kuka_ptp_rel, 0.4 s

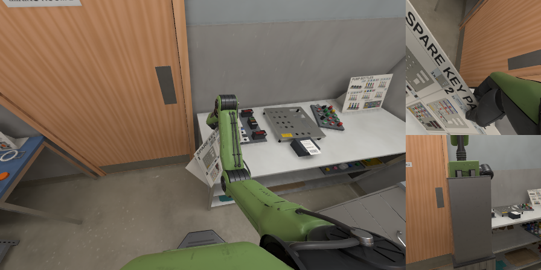R joints 36 -5 92 -103 -64, 602 -146 297, 12 -48 -87, 54 77 -34, 0, tips 17 39 124, 25 52 126, 8 50 125, -10 43 56. Torso joints 928. Base. Camera 127 -8 820, 64 -7 -76, -10 -99 0

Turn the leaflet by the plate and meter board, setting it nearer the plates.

PTP_REL {A1 3.01, A2 -0.27, A3 -5.39, A4 -0.72, A5 -9.94}
